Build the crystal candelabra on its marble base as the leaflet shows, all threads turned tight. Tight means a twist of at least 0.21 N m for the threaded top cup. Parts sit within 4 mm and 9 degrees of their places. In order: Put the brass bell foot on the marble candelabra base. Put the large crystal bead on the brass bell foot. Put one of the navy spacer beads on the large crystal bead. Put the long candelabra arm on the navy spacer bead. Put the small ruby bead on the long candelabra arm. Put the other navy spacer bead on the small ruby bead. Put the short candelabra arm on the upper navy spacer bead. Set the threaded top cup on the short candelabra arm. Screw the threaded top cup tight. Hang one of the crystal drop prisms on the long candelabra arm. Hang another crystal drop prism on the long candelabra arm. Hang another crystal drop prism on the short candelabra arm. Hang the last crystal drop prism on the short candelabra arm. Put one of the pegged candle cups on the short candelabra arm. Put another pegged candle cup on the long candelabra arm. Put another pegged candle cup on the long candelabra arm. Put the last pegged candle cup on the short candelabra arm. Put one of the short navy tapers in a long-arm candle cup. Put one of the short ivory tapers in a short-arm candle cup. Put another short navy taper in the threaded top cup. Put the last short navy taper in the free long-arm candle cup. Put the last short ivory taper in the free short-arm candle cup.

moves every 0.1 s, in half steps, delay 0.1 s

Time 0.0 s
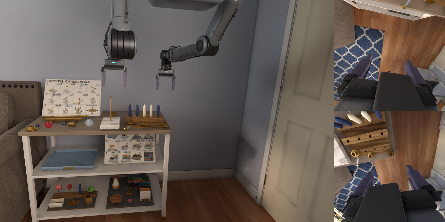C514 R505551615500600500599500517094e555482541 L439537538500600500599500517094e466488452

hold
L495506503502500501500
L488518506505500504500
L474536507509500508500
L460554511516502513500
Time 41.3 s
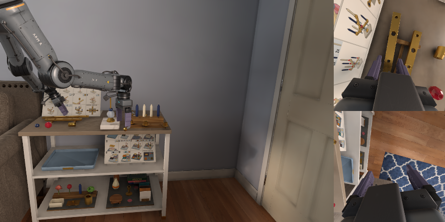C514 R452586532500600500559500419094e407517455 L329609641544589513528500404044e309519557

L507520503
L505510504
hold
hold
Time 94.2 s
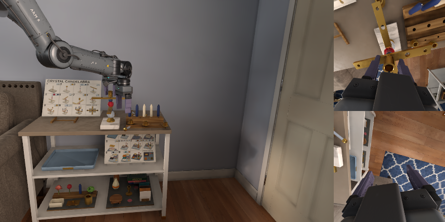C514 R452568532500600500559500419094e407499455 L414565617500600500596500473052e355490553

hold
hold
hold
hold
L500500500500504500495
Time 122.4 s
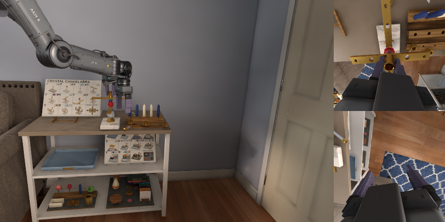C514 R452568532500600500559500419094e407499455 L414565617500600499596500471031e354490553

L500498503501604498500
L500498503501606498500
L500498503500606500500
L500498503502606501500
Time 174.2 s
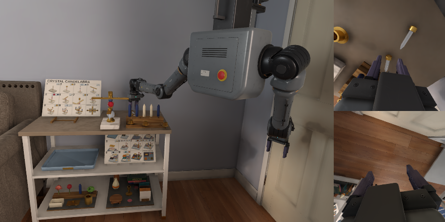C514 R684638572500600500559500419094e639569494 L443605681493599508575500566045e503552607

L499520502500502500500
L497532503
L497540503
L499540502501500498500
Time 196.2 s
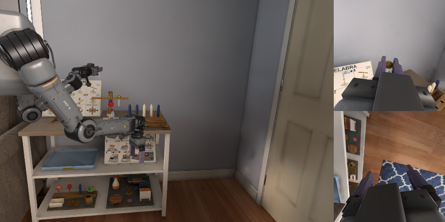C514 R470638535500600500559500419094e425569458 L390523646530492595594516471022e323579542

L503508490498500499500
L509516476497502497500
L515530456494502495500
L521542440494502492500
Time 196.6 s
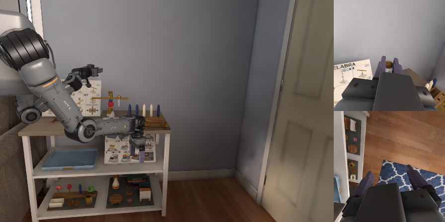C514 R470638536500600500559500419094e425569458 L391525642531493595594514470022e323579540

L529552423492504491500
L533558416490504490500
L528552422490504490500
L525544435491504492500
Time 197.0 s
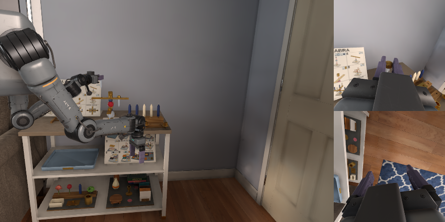C514 R470638535500600500559500419094e425569458 L398538623533498594594504467022e325582519

L518530455494502495500
L510518475497502497500
L506510487
L502506494498500499500
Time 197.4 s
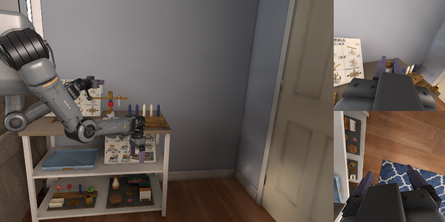C514 R470638535500600500559500419094e425569458 L400543616535500594594501465022e324582512

L501502498
hold
hold
hold
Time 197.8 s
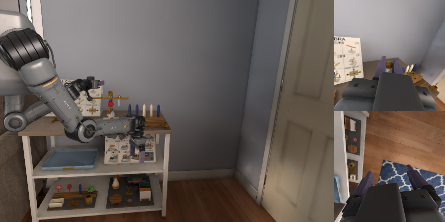C514 R470638535500600500559500419094e425569458 L400543616535500594594500465022e325582512

hold
L500504500503500500500
L500508500
L500510497503500500500
L500510497504500498500
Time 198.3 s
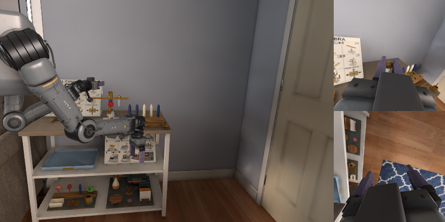C514 R470638535500600500559500419094e425569458 L400545616535498594594501465022e323581511

L498510499
L498510499503502500500
L500510500
L500512500503500500500
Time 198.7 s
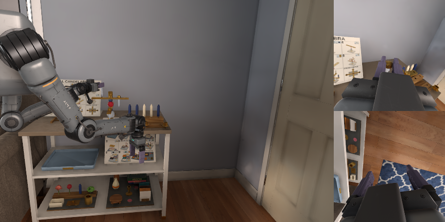C514 R470638535500600500559500419094e425569458 L400547615535496593594501465022e320581511

L500512500
L501510498
L500510500
L500512500
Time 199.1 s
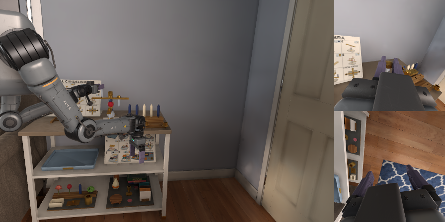C514 R470638535500600500559500419094e425569458 L400550615535495594594501465022e319581510

L500512500
L500510500
L500510500
L500510500
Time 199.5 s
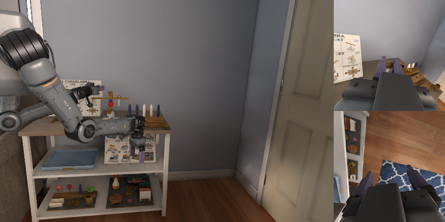C514 R470638535500600500559500419094e425569458 L400552615535495594594501465022e318581510

L500510500
L500510500
hold
hold
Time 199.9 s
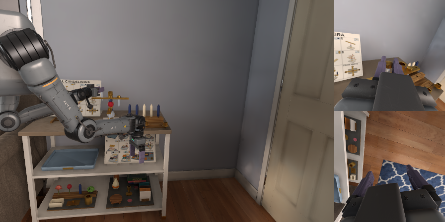C514 R470638535500600500559500419094e425569458 L400554615535495594594501465022e317581510

L502524501
L502546501500498500500
L500546500
L498536499
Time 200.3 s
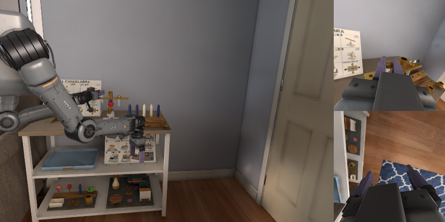C514 R470638535500600500559500419094e425569458 L401560616534495594594501466022e317580509

L500522500
L499512502499500502500
hold
hold
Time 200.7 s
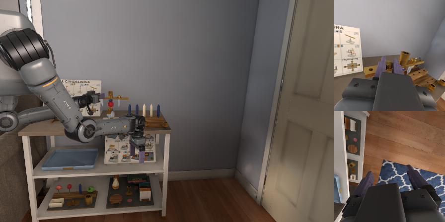C514 R470638535500600500559500419094e425569458 L401564615534495594594501466022e316580509

L500500500500500500500
hold
hold
hold
L500500500500500500529
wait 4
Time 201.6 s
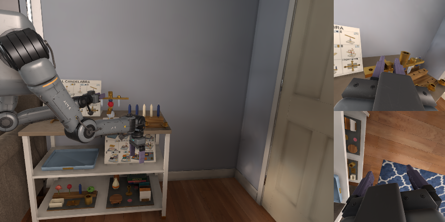C514 R470638535500600500559500419094e425569458 L401564615534495594594501466043e316580509

hold
L497500497
L496502492
L494500482498500499500
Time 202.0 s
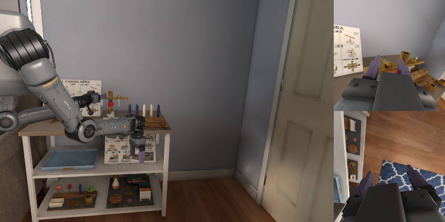C514 R470638535500600500559500419094e425569458 L400564615534495594594501466051e315580508

L493496471
L499488466497502500500
L518472468494506501500
L540460479490510502500
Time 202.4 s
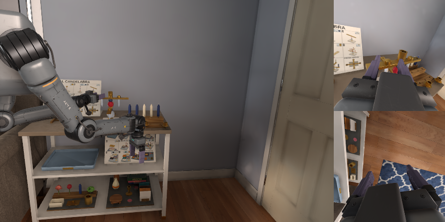C514 R470638535500600500559500419094e425569458 L400563610535497594594501465051e314579504

L566450492486516504500
L587452501482520506500
L600470504480520509500
L606496503478522511500
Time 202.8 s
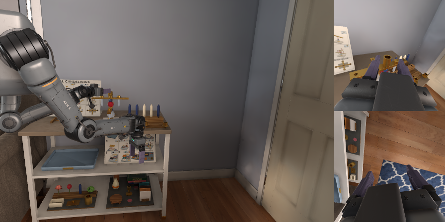C514 R470638535500600500559500419094e425569458 L416552607547510588588499453051e331581509

L605526501477522512500
L601550500477522515500
L598566497477522515500
L593578496477520515500
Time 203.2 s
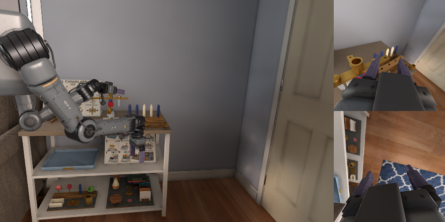C514 R470638535500600500559500419094e425569458 L439560607558529576580499439051e346580517

L586586495478518518500
L581592496478518521500
L572598497480518522500
L561598498481516520500
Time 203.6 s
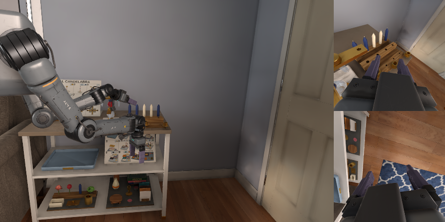C514 R470638535500600500559500419094e425569458 L458579607562549561571499429051e357577523

L547592497485512519500
L531576497489508514500
L517552498492504509500
L508528499496502505500
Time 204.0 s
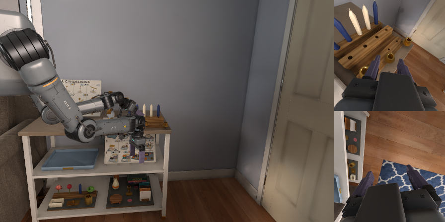C514 R470638535500600500559500419094e425569458 L467597606559563550565500424051e363575527

L504514501497502503500
L502508501
hold
hold
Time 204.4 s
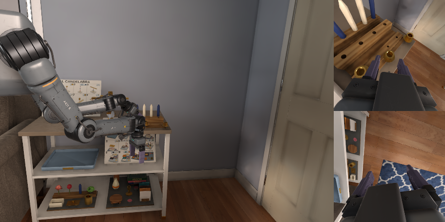C514 R470638535500600500559500419094e425569458 L468600606559565549564500423051e364574527

hold
L506504505
L515512510
L523520516
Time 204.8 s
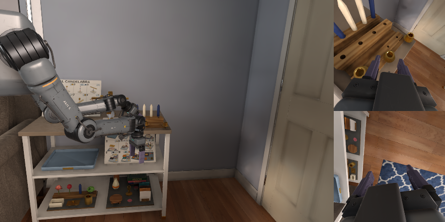C514 R470638535500600500559500419094e425569458 L469601607559565549564500423051e364574527

L526526521
L526524521
L519520518
L512514510
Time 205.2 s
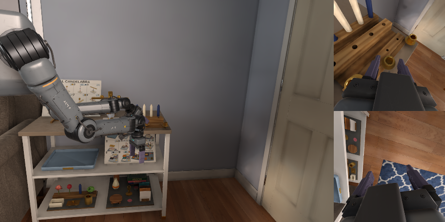C514 R470638535500600500559500419094e425569458 L475606612559565549564500423051e370571532

L506508505
L503504503
hold
hold
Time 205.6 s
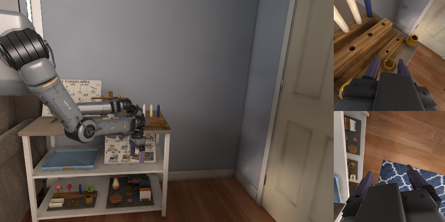C514 R470638535500600500559500419094e425569458 L476607612559565549564500423051e371570533

hold
L498500499500500500466
hold
L500500500
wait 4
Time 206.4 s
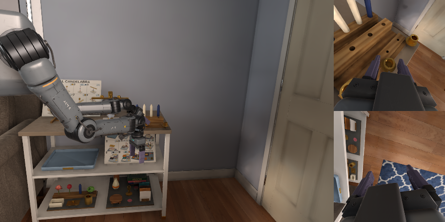C514 R470638535500600500559500419094e425569458 L476607612559565549564500423051e371570533

hold
hold
hold
L500496500
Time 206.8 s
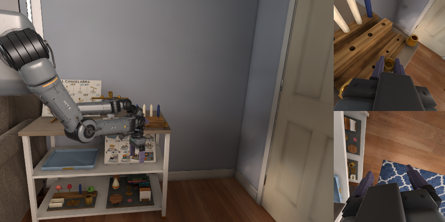C514 R470638535500600500559500419094e425569458 L476607612559565549564500423030e371570533

L500490500
L497476503
L494456508501498498500
L487434516502496501500
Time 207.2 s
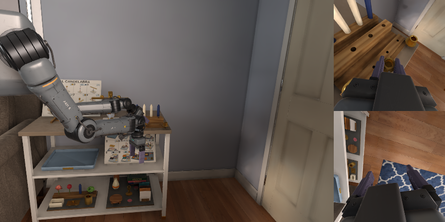C514 R470638535500600500559500419094e425569458 L475604613559564549564500423030e370570533

L481416523502494501500
L473402533500492500500
L465398536502492501500
L458400536502490501500
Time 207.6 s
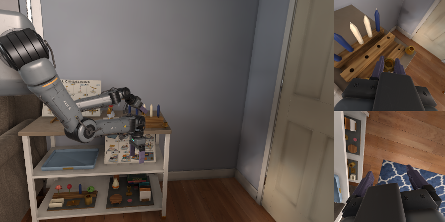C514 R470638535500600500559500419094e425569458 L470584618556564552568500427030e370569538

L447404537501488498500
L436410531501486498500
L424422521500484500500
L421438508500484500500
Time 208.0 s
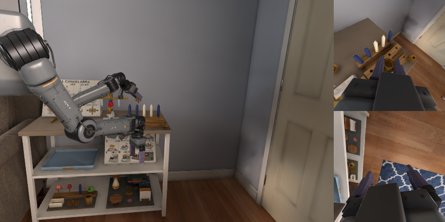C514 R470638535500600500559500419094e425569458 L458564625551564558575501433030e365568549

L426454496500484500500
L441472490499488502500
L461488491497492500500
L478498492
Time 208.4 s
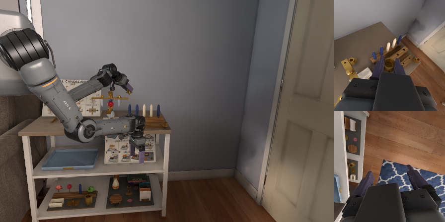C514 R470638535499600500559500419094e425569458 L443554624545564563581501441030e353566562

L489502494
L494502498
L497500500
hold
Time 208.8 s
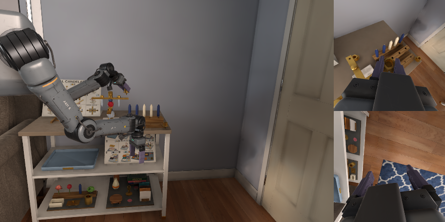C514 R470638535500600500559500419094e425569458 L441555623544564562581500442030e351567563

hold
hold
L500502500502500501500
L502508501
L502514501500498503500
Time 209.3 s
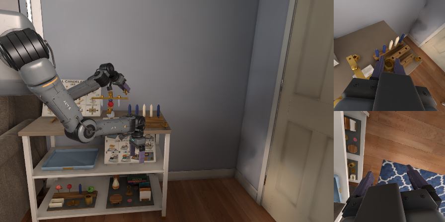C514 R470638535500600500559500419094e425569458 L441555623544564563582501442030e351567563

L503518500
L502520501
L500522500
L498520499
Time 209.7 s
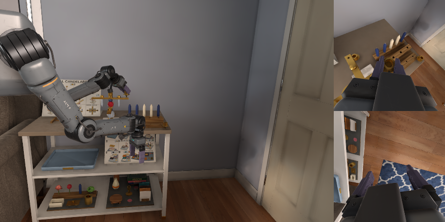C514 R470638535500600500559500419094e425569458 L441560624543565563582502443030e350568561

L500518500
L502512501
L500506500
L500504500
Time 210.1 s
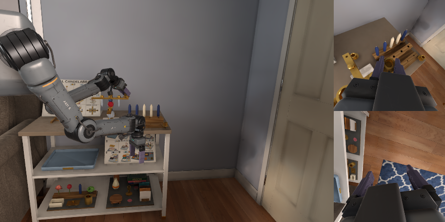C514 R470638535500600500559500419094e425569458 L441563624543565563582502443030e351569558

L500502500
hold
hold
L500502500500502500521
hold
